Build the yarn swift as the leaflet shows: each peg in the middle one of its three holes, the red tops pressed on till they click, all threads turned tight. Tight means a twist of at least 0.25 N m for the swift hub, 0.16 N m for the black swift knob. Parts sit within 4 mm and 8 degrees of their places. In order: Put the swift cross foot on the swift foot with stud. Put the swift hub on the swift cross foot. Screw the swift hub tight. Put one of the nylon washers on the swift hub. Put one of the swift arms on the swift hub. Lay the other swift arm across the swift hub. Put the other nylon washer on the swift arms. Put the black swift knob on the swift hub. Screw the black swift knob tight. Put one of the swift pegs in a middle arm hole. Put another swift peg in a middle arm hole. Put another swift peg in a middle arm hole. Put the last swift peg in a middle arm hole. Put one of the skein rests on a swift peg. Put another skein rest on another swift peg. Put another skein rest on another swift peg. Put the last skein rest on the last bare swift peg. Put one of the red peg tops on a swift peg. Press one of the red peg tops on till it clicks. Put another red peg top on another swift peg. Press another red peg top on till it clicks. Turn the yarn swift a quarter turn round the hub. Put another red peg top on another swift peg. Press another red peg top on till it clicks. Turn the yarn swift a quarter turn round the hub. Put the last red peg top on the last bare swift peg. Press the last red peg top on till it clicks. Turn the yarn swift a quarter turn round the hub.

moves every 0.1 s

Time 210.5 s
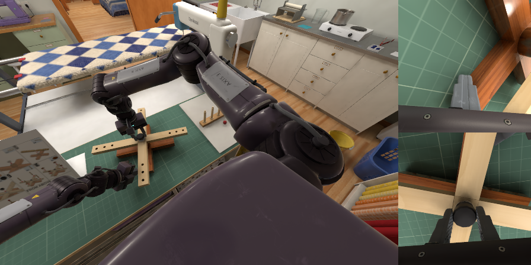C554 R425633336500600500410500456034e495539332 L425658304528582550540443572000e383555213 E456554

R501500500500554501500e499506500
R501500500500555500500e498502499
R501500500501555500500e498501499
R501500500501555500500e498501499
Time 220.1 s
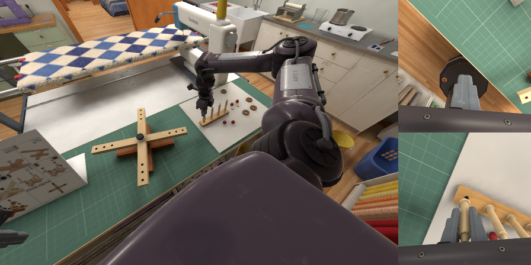C554 R502634378500600500543500590013e560540339 L392598241500600500527500596000e388518168 E456554

R475472480
R466472473500499500500
R460473469e475480505
R457474467e469477505
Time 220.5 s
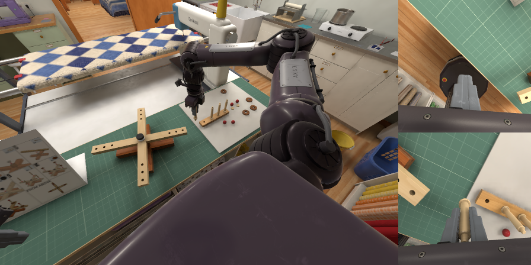C554 R489624368500600501542499591013e555536341 L392598241500600500527500596000e388518168 E456554

R457479466e467476503
R459486466499499500500e464481502
R464493471
R470498476
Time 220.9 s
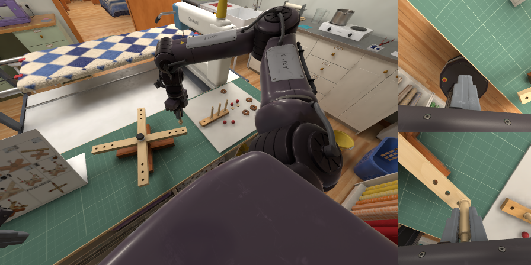C554 R471617354501600500542499591013e541528342 L392598241500600500527500596000e389518168 E456554

R480500485
R490500492
R497500496
hold
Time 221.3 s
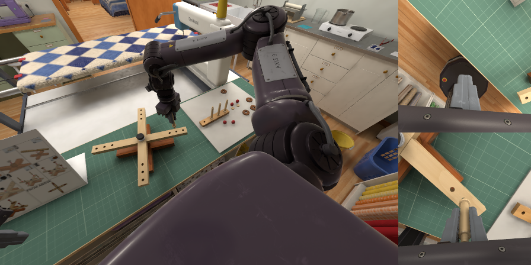C554 R465618350500600500542500591013e536528342 L392598241500600500527500596000e389518168 E456554

hold
hold
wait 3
R502500500
hold
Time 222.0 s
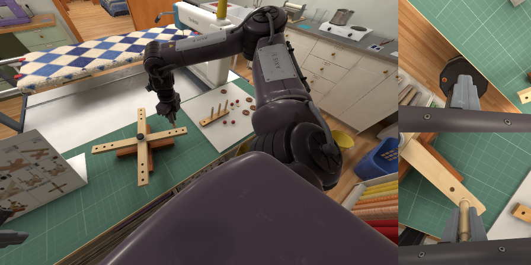C554 R466618350500600500542500591013e536528342 L392598241500600500527500596000e389518168 E456554

hold
hold
R502502498
R503505496
R504508496
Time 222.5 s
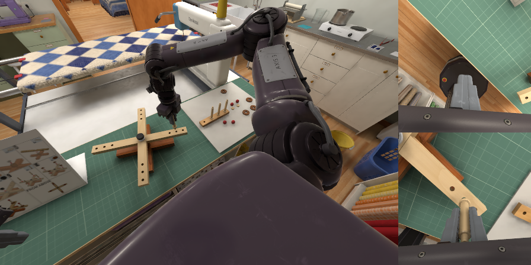C554 R466620349500600500541500591013e536529342 L392598241500600500527500596000e389518168 E456554

R505509496
R504507497
R502504498
L501499499
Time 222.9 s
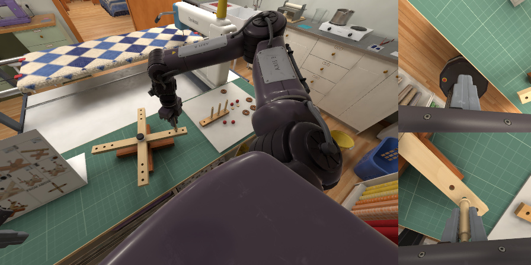C554 R467622348500600500542500591013e537530343 L392598241500600500527500596000e389518168 E456554

hold
hold
R501501499
R501503500
R501506500
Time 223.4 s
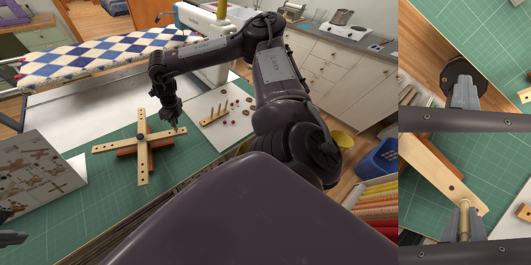C554 R467624349500600500542500591013e537531343 L392598241500600500527500596000e389518168 E456554

R501507499
R501507499
R501507499
R501506499501500500500
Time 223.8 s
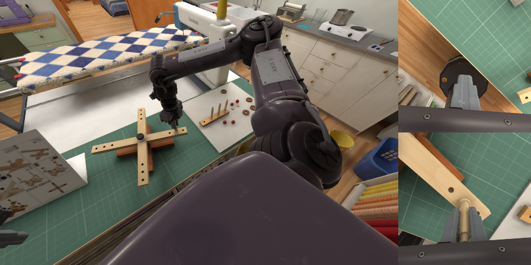C554 R467627349500600500542500591013e536532343 L392598241500600500527500596000e389518168 E456554

R501504499
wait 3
R501499500500500500523
hold
hold
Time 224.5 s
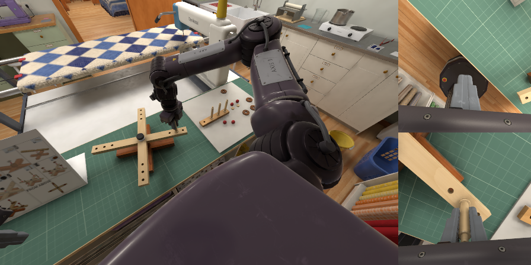C554 R467628349500600501542499591013e536533343 L392598241500600500527500596000e389518168 E456554

hold
hold
hold
hold
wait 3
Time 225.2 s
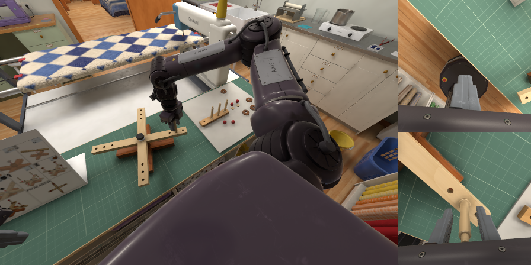C554 R467628349500600501542499591036e536533343 L392598241500600500527500596000e389518168 E456554

R501493499e497494499
R501485499
R501473499
R503466500500500500496e503482495
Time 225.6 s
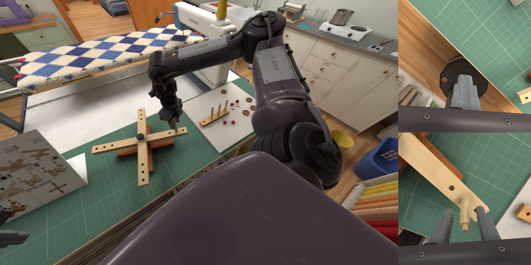C554 R467622348500600501542499591036e537530342 L392598241500600500527500596000e389518168 E456554

R509464506e508480494
R518468512500500500494e513481493
R528480520e521489494
R538493528e526500496
